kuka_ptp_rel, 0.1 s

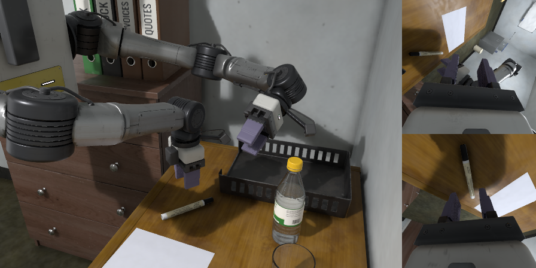R joints 86 -6 -106 80 -92 74 -155, 455 149 106, 1 1 -100, 89 -46 0, 40. L joints 69 41 -65 74 -56 78 -156, 601 187 230, -14 -81 -58, 4 -59 81, 40. Torso joints 286. Base. Camera 887 -439 602, -49 74 -46, 84 55 -1

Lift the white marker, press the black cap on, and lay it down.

END
